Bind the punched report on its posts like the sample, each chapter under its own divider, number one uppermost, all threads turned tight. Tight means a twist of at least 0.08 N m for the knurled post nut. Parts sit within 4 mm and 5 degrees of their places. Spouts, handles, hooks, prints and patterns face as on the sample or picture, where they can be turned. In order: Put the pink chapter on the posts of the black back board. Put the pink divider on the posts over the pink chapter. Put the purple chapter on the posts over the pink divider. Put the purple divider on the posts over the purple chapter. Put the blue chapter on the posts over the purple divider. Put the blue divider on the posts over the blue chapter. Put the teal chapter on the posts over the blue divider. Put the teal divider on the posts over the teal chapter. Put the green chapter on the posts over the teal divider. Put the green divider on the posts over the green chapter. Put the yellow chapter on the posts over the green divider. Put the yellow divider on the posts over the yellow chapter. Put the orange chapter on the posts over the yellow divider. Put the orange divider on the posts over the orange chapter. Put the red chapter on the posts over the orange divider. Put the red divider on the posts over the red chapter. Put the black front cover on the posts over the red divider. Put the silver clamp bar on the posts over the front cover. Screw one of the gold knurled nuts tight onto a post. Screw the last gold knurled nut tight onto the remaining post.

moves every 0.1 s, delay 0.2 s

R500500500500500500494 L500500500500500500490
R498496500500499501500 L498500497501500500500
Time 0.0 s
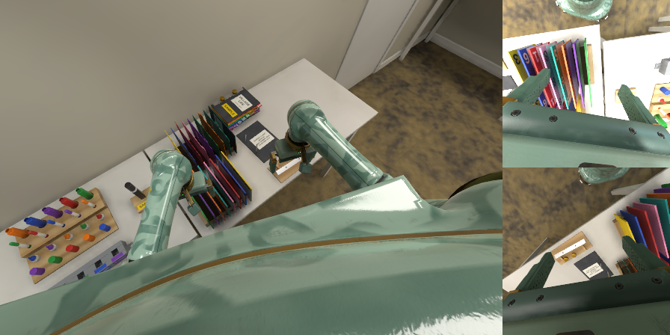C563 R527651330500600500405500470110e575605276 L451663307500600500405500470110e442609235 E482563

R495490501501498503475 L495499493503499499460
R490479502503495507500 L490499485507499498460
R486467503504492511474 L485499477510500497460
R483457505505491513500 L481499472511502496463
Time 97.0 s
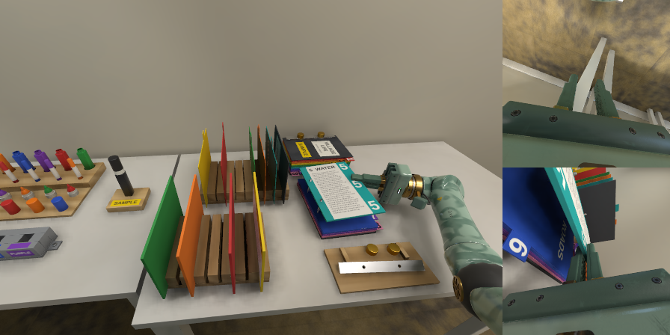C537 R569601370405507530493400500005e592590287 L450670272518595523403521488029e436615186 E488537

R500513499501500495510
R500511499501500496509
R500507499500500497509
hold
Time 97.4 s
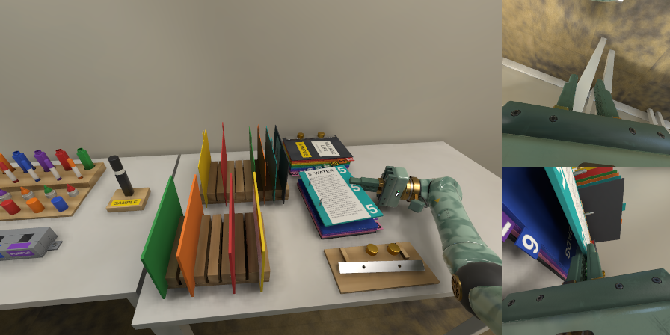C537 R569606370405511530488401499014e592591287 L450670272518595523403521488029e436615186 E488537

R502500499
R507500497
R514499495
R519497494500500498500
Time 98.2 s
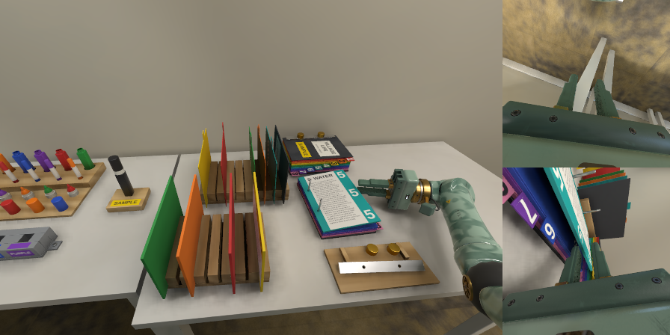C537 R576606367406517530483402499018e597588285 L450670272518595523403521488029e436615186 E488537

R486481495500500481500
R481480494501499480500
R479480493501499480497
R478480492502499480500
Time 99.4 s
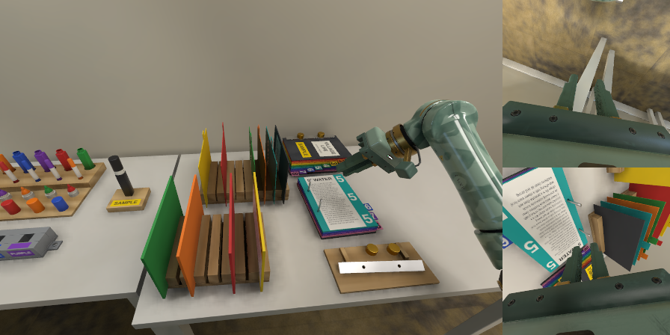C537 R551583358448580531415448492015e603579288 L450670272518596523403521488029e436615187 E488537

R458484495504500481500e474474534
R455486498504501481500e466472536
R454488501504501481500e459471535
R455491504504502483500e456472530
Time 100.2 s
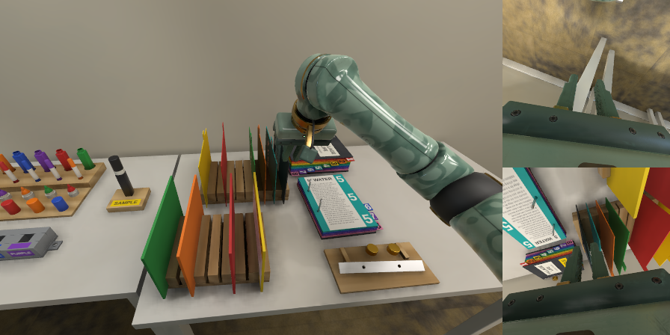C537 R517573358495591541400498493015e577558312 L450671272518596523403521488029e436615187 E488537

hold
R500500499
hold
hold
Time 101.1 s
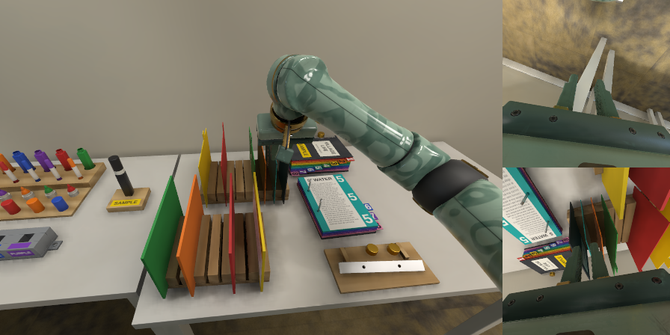C537 R513576360498591542400501493015e574558313 L450671272518595523403521488029e436615187 E488537

R500520509
R500518508
R499513506
R500509504
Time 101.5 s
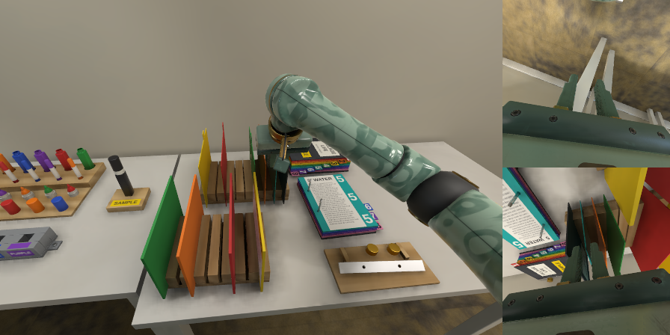C537 R513584364498591542400501493015e573564311 L450670272518595523403521488029e436615186 E488537

hold
R500501500
hold
R500500499500500499485
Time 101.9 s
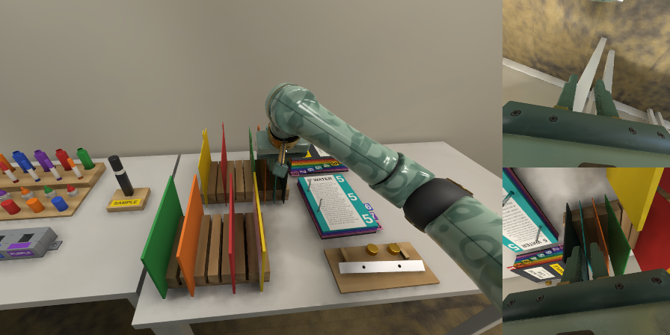C537 R513586365498591542400501493015e573565311 L450670272518595523403521488029e436615186 E488537

hold
R500499500500500500500
hold
hold
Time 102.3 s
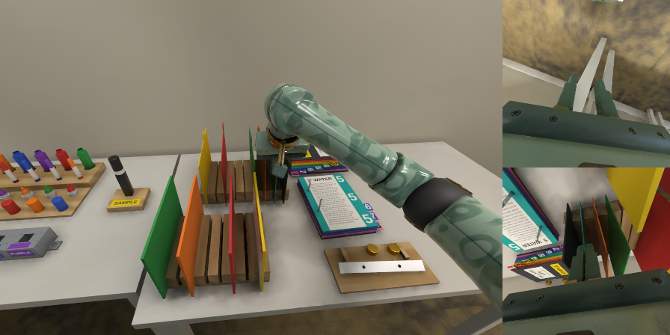C537 R513586365499591542400502493001e573565311 L450670272518595523403521488029e436615186 E488537

hold
R500496499
R500491499
R500481500
R500471500500500502500
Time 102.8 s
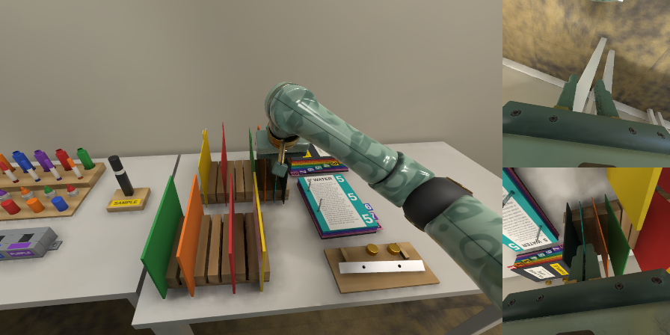C537 R513585365499591542400502493001e573564311 L450670272518595523403521488029e436615186 E488537

R503461499500499506500
R507454498499499510500e511481502
R514451498499498514500
R520453497499498518500
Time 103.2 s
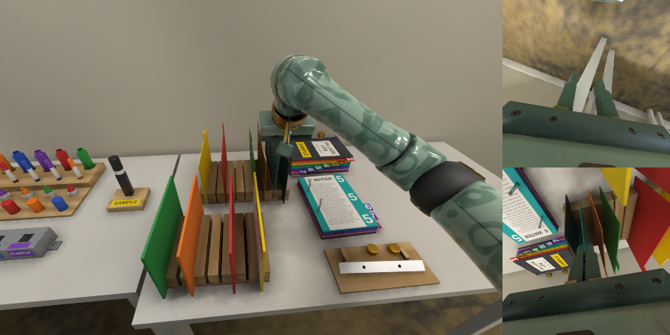C537 R514570365491591541400494492001e575556313 L450670272518595523403521488029e436615186 E488537

R527458496499497519500
R533465494499496519500
R537475493498496520500e535510482
R539483491498496520500e534516479
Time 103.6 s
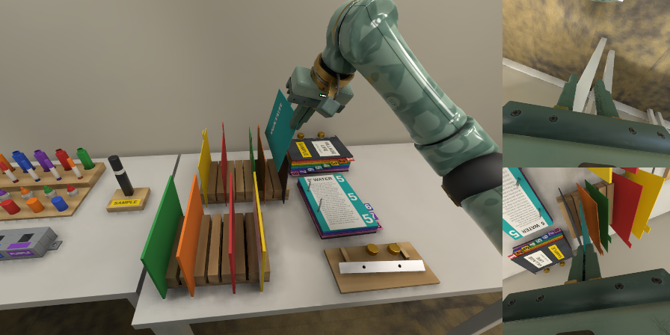C537 R525553363466586539406468488001e588553309 L450670272518595523403521488029e436615186 E488537

R541494490498496519500e534522474
R541503489498496519500e533525470
R539512488498497519500e530530467
R537518487498497519500e525533465
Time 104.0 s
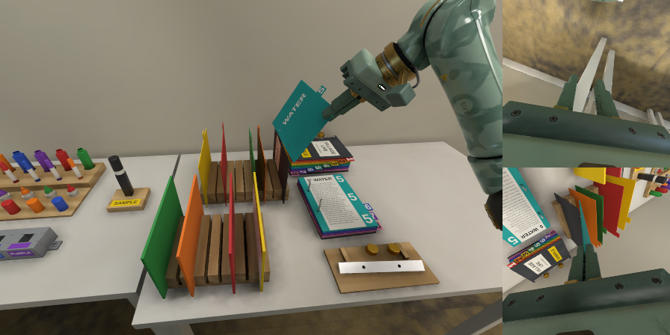C537 R542549359441573534420443484001e602561299 L450671272518595523403521488029e436615187 E488537

R534524487498498519500e519535464
R532527487497498519500e512536464
R530532487497498519500e504538465
R529536487496499519500e498537467
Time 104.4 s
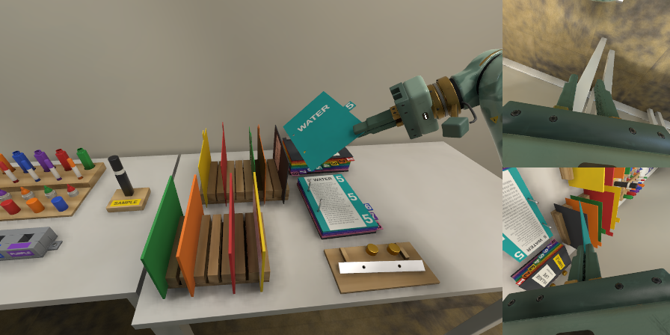C537 R556558354422555530439422484001e610576284 L450670272518595523403521488029e436615186 E488537

R527540487495500519500e494536468
R525543486495501519500e490534470
R522545486494502518500e488531471
R520545486494502517500e488526474
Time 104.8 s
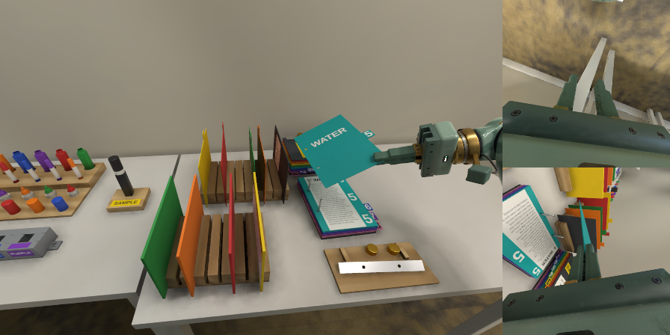C537 R568574348410532528463408488001e608590270 L450671272518595523403521488029e436615187 E488537

R516541488494502515500e489520479
R511534491495502511500e490515485
R506523494496502506500
R503513496498501503500
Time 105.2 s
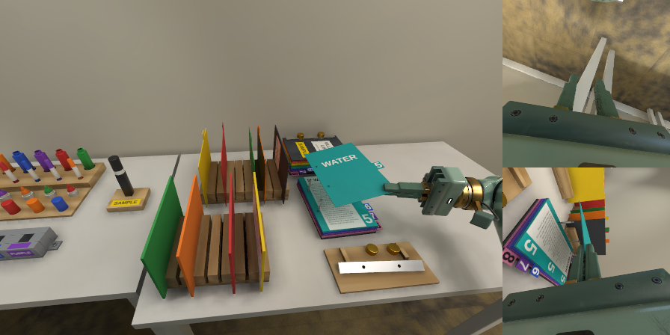C537 R576590343406514530484401496001e603599261 L450670272518595523403521488029e436615186 E488537

R501506498
R500502499
hold
hold
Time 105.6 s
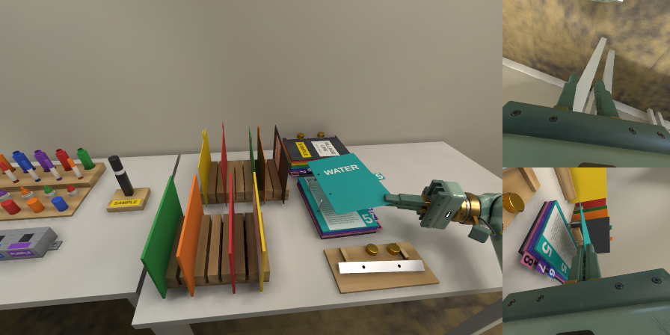C537 R577594342405512530486401498001e602601259 L450670272518595523403521488029e436615186 E488537

R496500499
R492500498
R489501498
R489502498
R491503498500501501500
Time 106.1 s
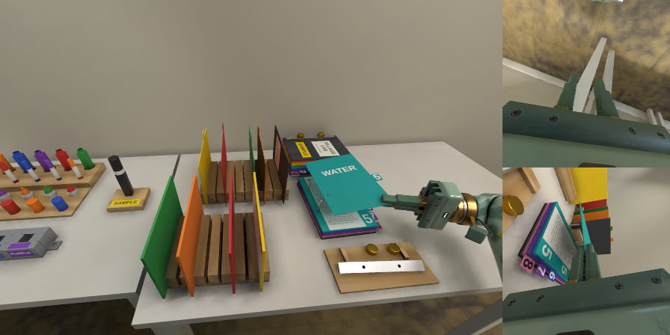C537 R574594342406513530486401498001e601602259 L450671272518595523403521488029e436615187 E488537

R495503498
R498503499500500500500
R499504500
R500505500
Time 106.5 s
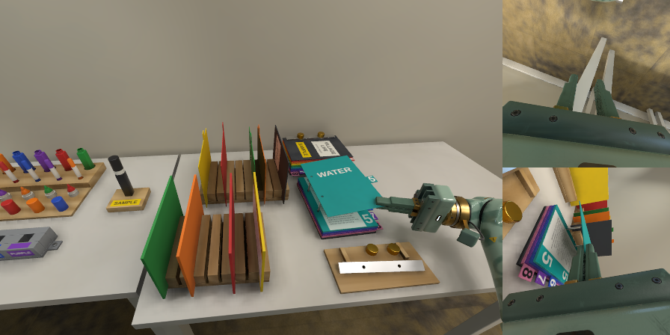C537 R571596341406512531487401498001e599603257 L450670272518595523403521488029e436615187 E488537

R500506499
R500507499
R500507500
R500504500
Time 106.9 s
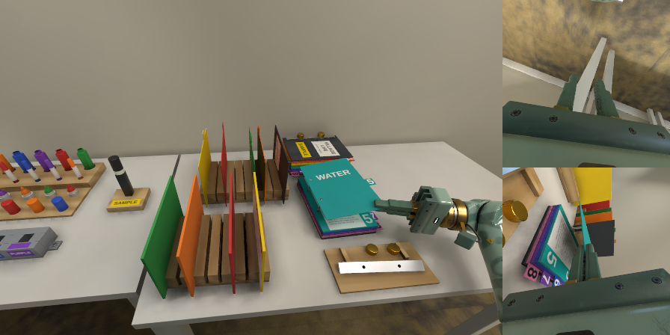C537 R571598341406512531486401498001e599604257 L450670272518595523403521488029e436615187 E488537

hold
hold
R500502500499500499500
R500505501497500497510
R500507501496500496509
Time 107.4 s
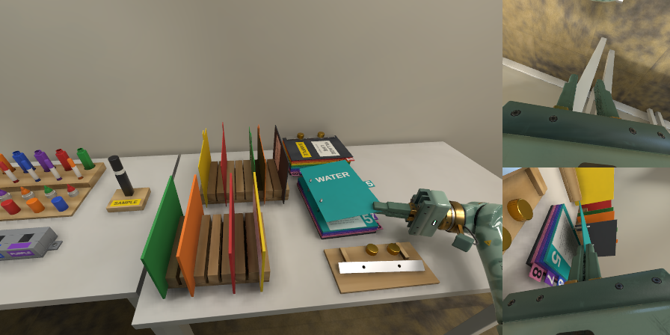C537 R571599341406513531486401498001e599604257 L450670272518595523403521488029e436615187 E488537

R500506500496500496524
R500504500e499500502
R500501500499500499533
R502500499
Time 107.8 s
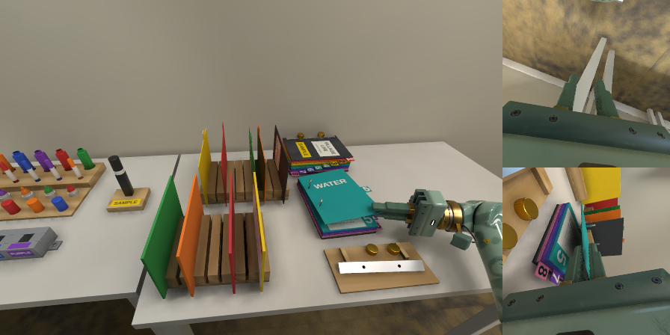C537 R571602342406519530481402504032e600603258 L450670272518595523403521488029e436615187 E488537

R506499497
R514499495
R521499493
R524498492500499499500
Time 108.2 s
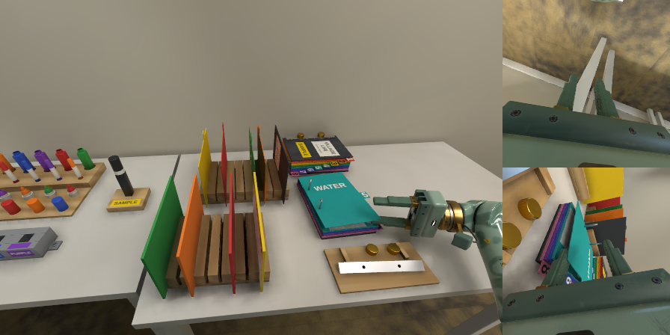C537 R573602341407519530481402504055e601602257 L450671272518595523403521488029e436615187 E488537

R521496491500498498492
R508492491498496494500
R493487492497494490489
R476483492496491487500e511488505
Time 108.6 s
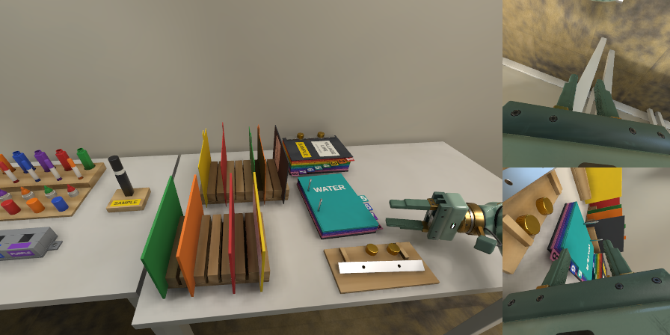C537 R582601338406522528479402504047e607598255 L450671272518595523403521488029e436615187 E488537

R464481493496490485489e509487510
R457480494497489484500e509485516
R454479494498489483492e508482521
R452480494498490483500e505480527
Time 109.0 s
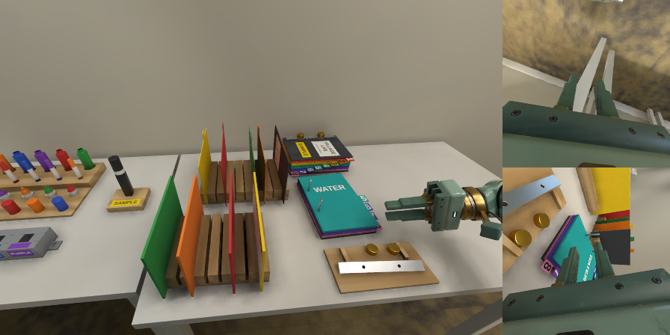C537 R571595335410541515459409506025e612592259 L450671272518596523403521488029e436615187 E488537

R450480495500491484500e502478532
R449480496501491484500e496479537
R449481496502492485500e489480541
R448482497503493485500e482482544
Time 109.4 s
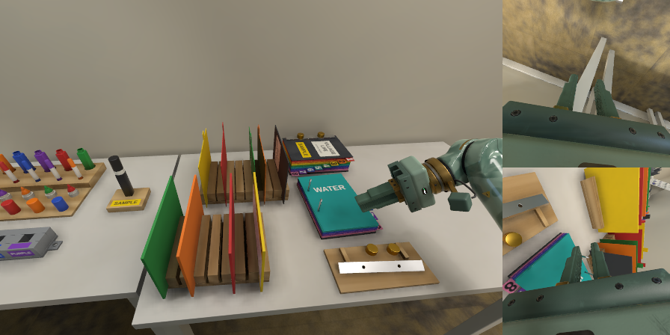C537 R551587333421562501438421500017e612584272 L450671272518596523403521488029e436615187 E488537

R447483497504494486500e475483545
R446483497505495486500e468483545
R446484497506496487500e462481544
R445486497507497487500e457480542
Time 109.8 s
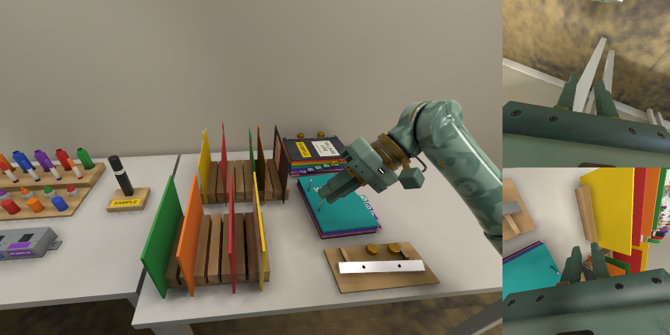C537 R529580331437577497423437490017e603576290 L450670272518596523403521488029e436615186 E488537

R445487498508497488500e453478539
R444488498509499488500e449477534
R444490497509500488500e446475530
R444492496510502488500e444473525
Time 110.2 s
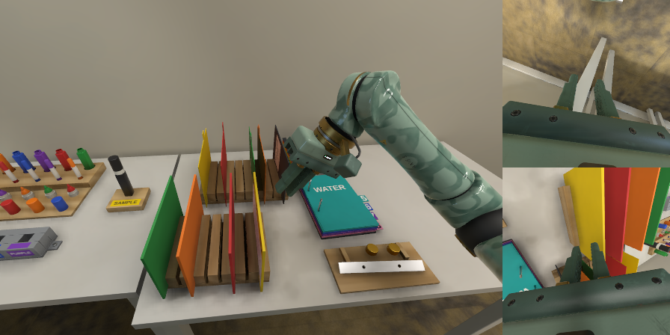C537 R507575331453588502413454481017e584567306 L450670272518596523403521488029e436615186 E488537

R444494496510503489500e441473519
R444495496511504489500e439472513
R444497495512505489500e437472507
R444501493512507489500e435473501
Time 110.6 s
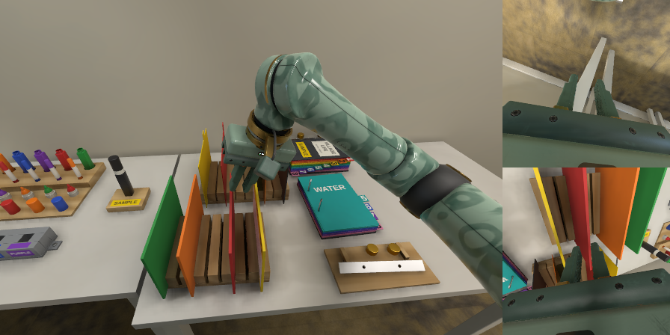C537 R485572329469594515406473479017e561556315 L450671272518596523403521488029e436615186 E488537

R446503492512509489500e434475494
R451505492511509490500
R457506492510508492500
R470505494508506495500
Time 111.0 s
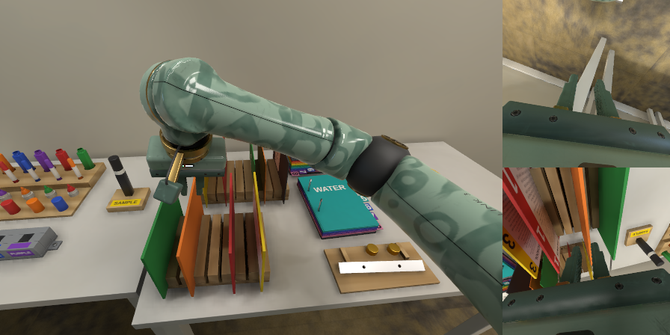C537 R463573327488594533401492487017e535545314 L450670272518596523403521488029e436615186 E488537

R482503496505504498500
R492501498
hold
R499500499500500500500
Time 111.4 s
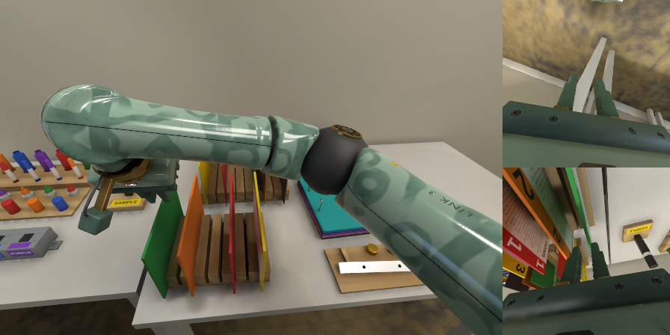C537 R452575325498591542400500495017e524542310 L450670272518595523403521488029e437615187 E488537

hold
hold
R500504502
R500509504500499500500
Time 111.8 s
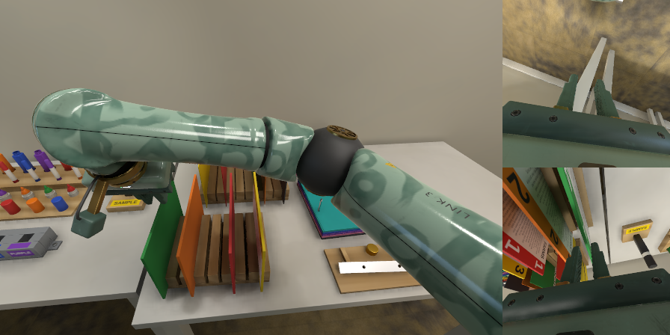C537 R451575325498591542400500495017e523542310 L450670272518595523403521488029e436615186 E488537

R500514507e500516499
R500516507e500517499
R500516507e500516499
R500514506
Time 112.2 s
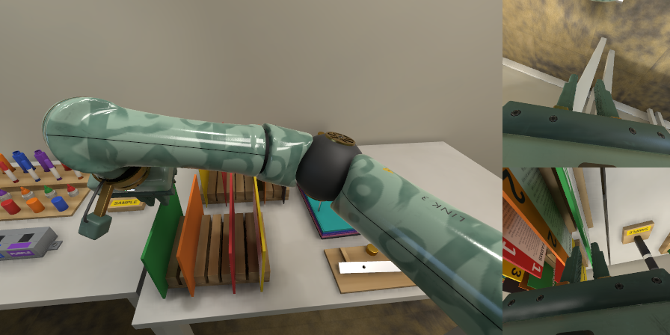C537 R451580327497591542400500494017e523547309 L450671272518595523403521488029e436615187 E488537

R500509505
R500506503
R500503501
hold
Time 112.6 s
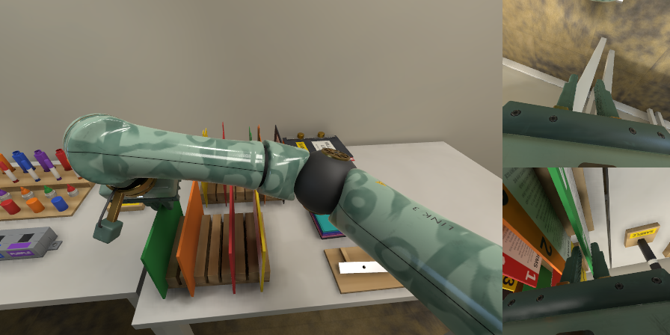C537 R451585330497591542400500494017e524551309 L450670272518595523403521488029e436615186 E488537

hold
R500499500500500499483
hold
hold
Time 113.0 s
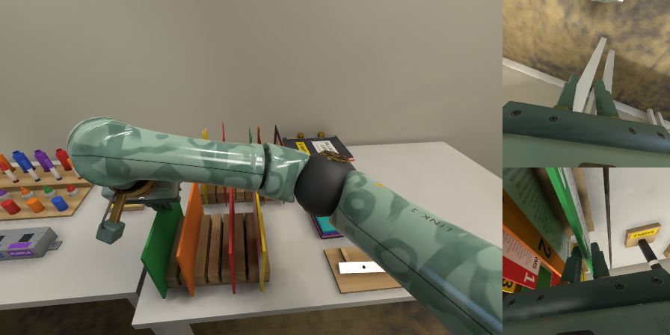C537 R451586330498591542400500494017e523551309 L450670272518595523403521488029e436615186 E488537

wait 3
R501496499
R501492499
R500482500500500501500
R501472500
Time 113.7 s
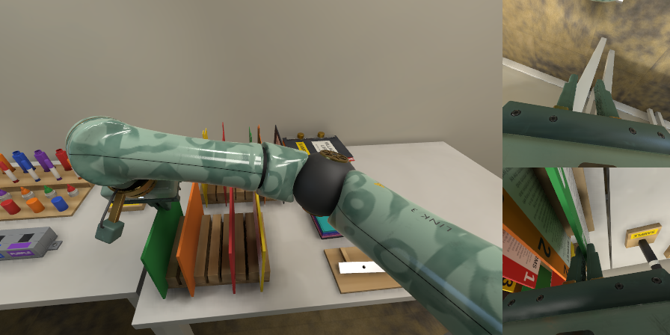C537 R451585330498591542400501494005e523550309 L450670272518595523403521488029e436615186 E488537

R504462501498499504500
R509456502497498507500e515481507
R517454504495497511500
R525456507494496514500
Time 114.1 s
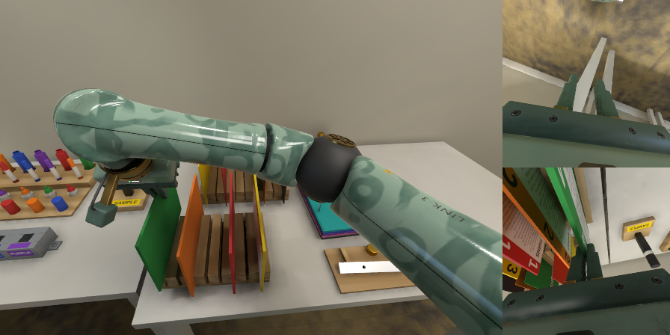C537 R452572330494591540400496493005e527542311 L450670272518595523403521488029e437615187 E488537

R532460510493496516500
R537465512493496516500e547508510
R541471513493496517500
R544477515493496517500
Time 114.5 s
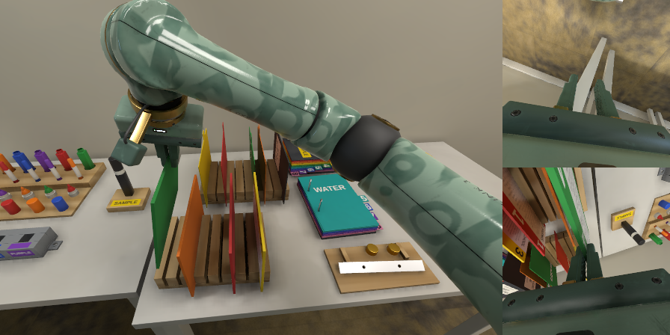C537 R463555333473591532404475489005e544541316 L450671272518595523403521488029e436615186 E488537

R547484516493496518500e549526500
R548490516494497518500e546532495
R548496516494497518500e543536491
R548499516495498518500e540536487
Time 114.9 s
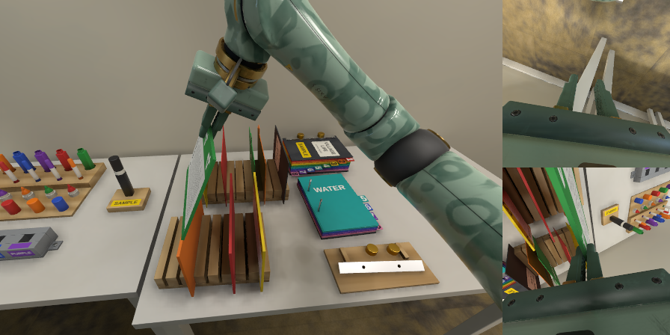C537 R481546339449583521414451486005e563551316 L450671272518595523403521488029e436615187 E488537

R548504517495499518500e537538483
R549507517495499519500e533538479
R549512517496500519500e528538477
R548515517497501518500e523536476
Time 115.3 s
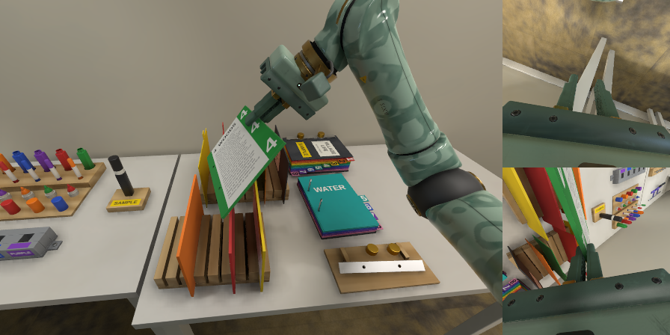C537 R501546346428568514430429488005e579566309 L450670272518595523403521488029e436615186 E488537

R546518517497501518500e518534475
R546519517497502518500e514531475
R546522517498504517500e510529476
R545524517498505517500e506527477
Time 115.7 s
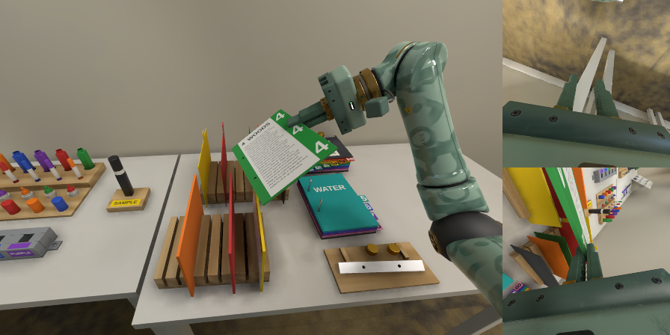C537 R521552353413547512452413492005e587580299 L450671272518595523403521488029e436615186 E488537

R543527517498506516500e503524479
R543529516498507515500e501521481
R542531516499507514500
R541533516499508513500
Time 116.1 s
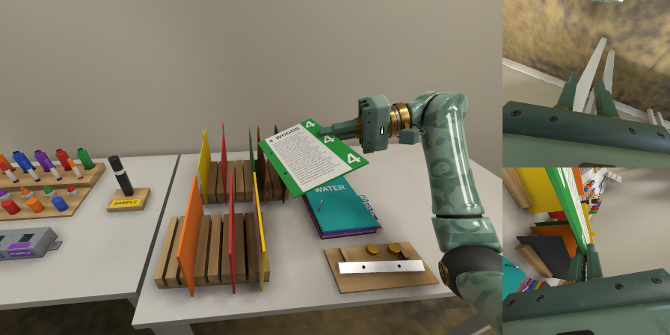C537 R540562360405526518473404497005e589590290 L450671272518595523403521488029e436615186 E488537

R540535515499508511500
R539537513499507509500
R537539512499504505500e502498501
R534540510499502502500e503491507
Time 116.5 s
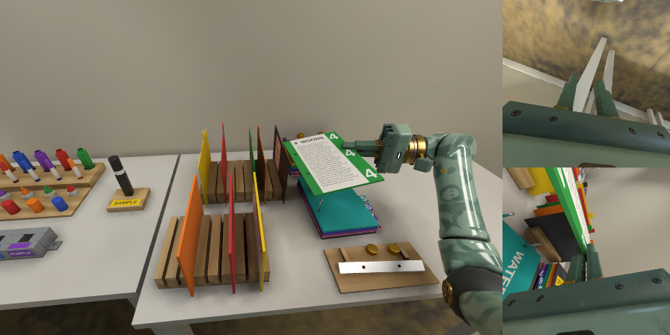C537 R558575366404509528490400499005e589594285 L450671272518595523403521488029e436615186 E488537

R528536508
R521531505
R513522502
R507512501
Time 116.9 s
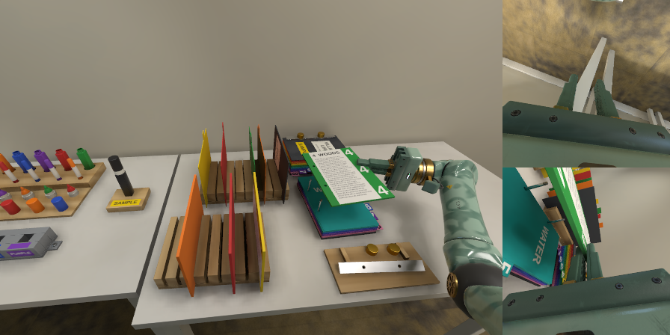C537 R571591370405506530494400499005e591589289 L450671272518595523403521488029e436615186 E488537

R502505500
hold
hold
hold
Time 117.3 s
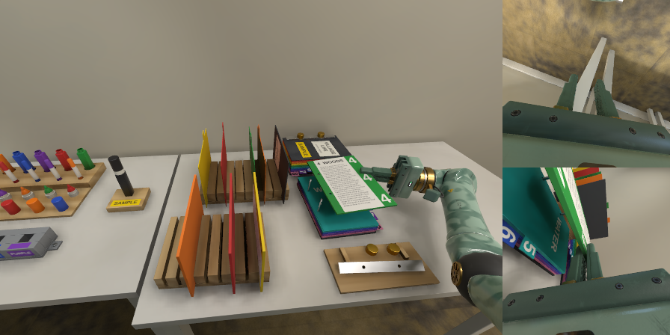C537 R574595370405507530493400500005e592588290 L450671272518595523403521488029e436615187 E488537

R496500499
R492500499
R489501499
R490502499
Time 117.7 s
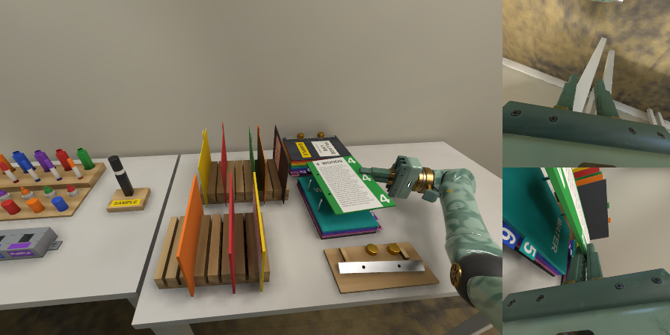C537 R572596370405507530493400500005e591589289 L450671272518596523403521488029e436615186 E488537

R492502499501499501500
R495502499
R498503499
R500504499
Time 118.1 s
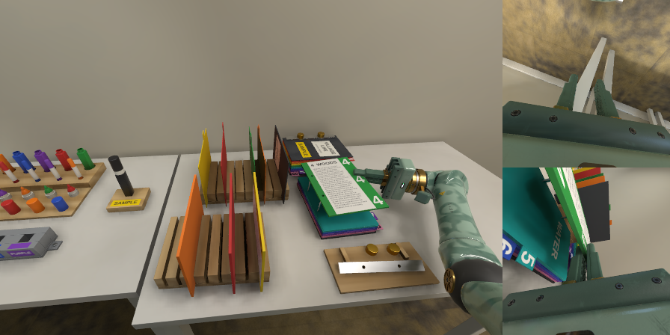C537 R569597370405506529494400499005e590591289 L450671272518596523403521488029e436615186 E488537

R500505499
R500505500
R500506500
R500506500
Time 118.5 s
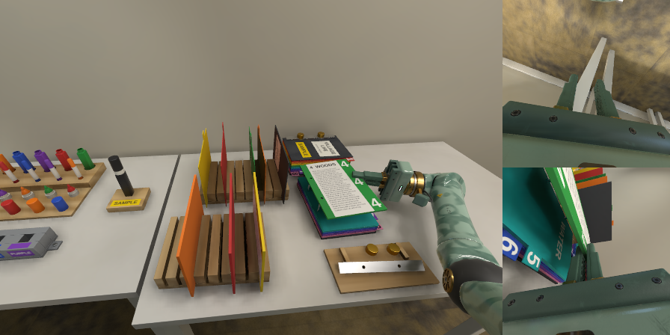C537 R569599370405506529494400499005e589591289 L450671272518595523403521488029e436615186 E488537

R500504499
hold
hold
hold
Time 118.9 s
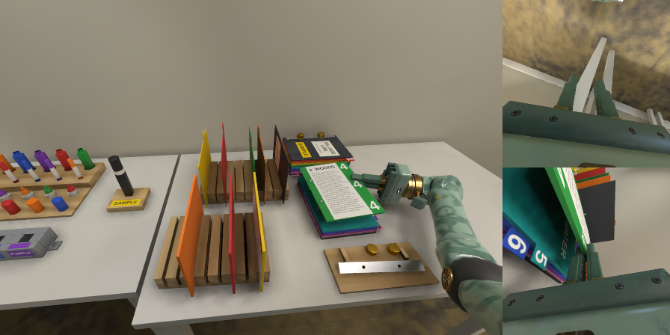C537 R569601370405506529494400499005e589590289 L450671272518595523403521488029e436615187 E488537

R500502500500500499500
R500506500500500498500
R500510500500500496500
R499512500500500495510
R500509499500500496508
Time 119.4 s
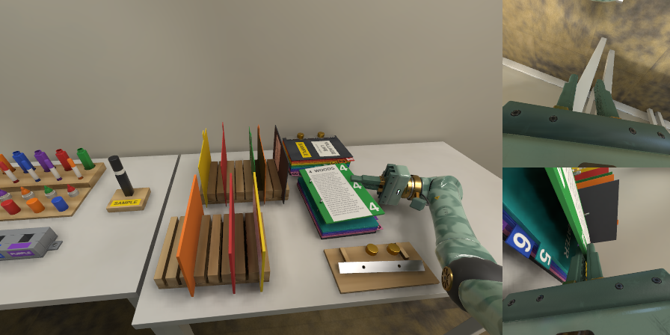C537 R569604370405509529490400499005e589590290 L450671272518595523403521488029e436615187 E488537

R500505499
R501502499
R503500499
R510499497
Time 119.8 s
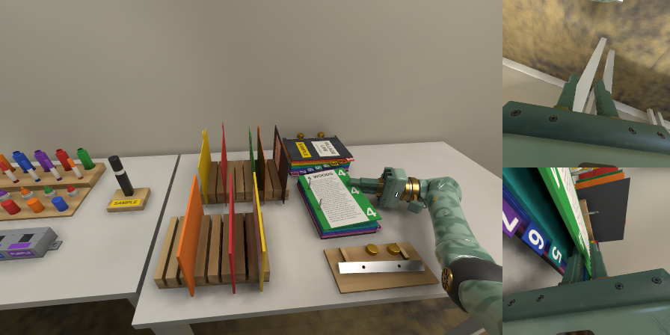C537 R569607370405512529487401499013e589590289 L450671272518595523403521488029e436615187 E488537

R516499495500500499500
R519497493500500497500
R518493493499500495500
R508488494499500490500
